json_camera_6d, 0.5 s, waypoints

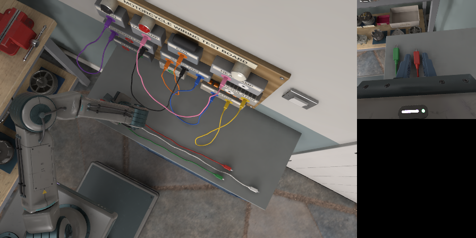R -286 -64 1342, -65 -25 72, 48 -87 13, 23. Base. Camera 1335, 0 -16 -99
{"arm": {"position": [-0.286, -0.064, 1.342], "rotation": [-0.596, -0.430, -0.678, 0.477, -0.869, 0.132], "gripper": 0.023}, "base": [0.000, 0.000, 0.000]}

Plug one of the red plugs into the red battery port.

{"arm": {"position": [-0.286, -0.064, 1.343], "rotation": [-0.596, -0.430, -0.678, 0.478, -0.869, 0.131], "gripper": 0.000}, "base": [0.000, 0.000, 0.000]}
